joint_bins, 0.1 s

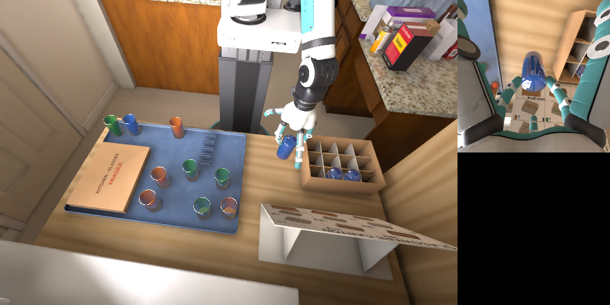R joints -23 33 109 -1 38 -21, 527 199 1003, 1 -1 -100, 71 70 0, 158, tips 0 -118 127, 111 -36 129, 18 25 153, -69 95 129, -30 -9 153. Torso joints 806. Base. Camera 986 47 1552, -56 -6 -83, -14 99 2

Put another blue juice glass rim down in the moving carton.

120 134 116 128 134 136 255 128 128 128 128 128 128 128 128 128 128 128 128 128 128 128 128 128 128 128
